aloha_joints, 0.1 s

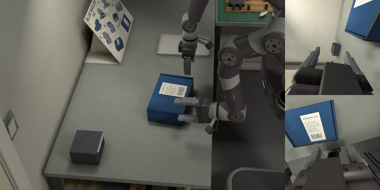R joints -2 41 8 111 1 20 9, 435 -172 167, 0 1 -100, -14 -99 -1, 80. L joints -19 36 77 82 11 -95 -87, 458 95 162, 98 -14 -17, -17 2 -99, 80. Torso joints 813. Base. Camera 366 1231 1321, 15 -71 -68, -99 -14 -7
[-0.335, 0.626, 1.349, 1.424, 0.191, -1.659, -1.515, 0.85, -0.042, 0.716, 0.142, 1.930, 0.014, 0.352, 0.166, 0.85, 0.813, 0.000, 0.000, 0.000]

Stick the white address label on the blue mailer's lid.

[-0.336, 0.626, 1.350, 1.425, 0.192, -1.660, -1.515, 0.85, 0.066, 0.633, 0.166, 2.024, 0.004, 0.322, 0.065, 0.91, 0.813, 0.000, 0.000, 0.000]
